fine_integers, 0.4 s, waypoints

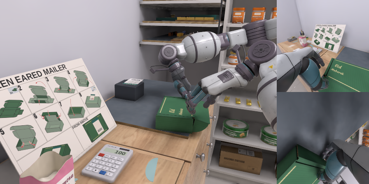R 669 -124 57, -59 69 -41, -25 -65 -72, 52, tips 21 22 153, 30 94 155, 6 94 154. L 593 84 125, 42 -25 -87, -58 -81 -5, 51, tips 21 -22 153, 30 -94 155, 6 -94 155. Base. Camera 466 859 422, 40 -86 -31, -90 -43 1
66868,-12404,5676,-21056,-530,8587,5163,2114,2171,15343,2998,9374,15457,593,9374,15411,59303,8376,12528,27894,-9167,7496,5128,2122,-2191,15322,2983,-9358,15473,572,-9361,15458,0,0,0

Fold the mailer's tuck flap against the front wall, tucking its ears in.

66679,-12343,4733,-21138,-508,8672,3682,3093,3770,15142,3146,9873,15502,566,9443,15446,60155,6567,12528,27644,-13136,5751,5060,2096,-2223,15325,2978,-9331,15470,576,-9318,15447,6,-3,0
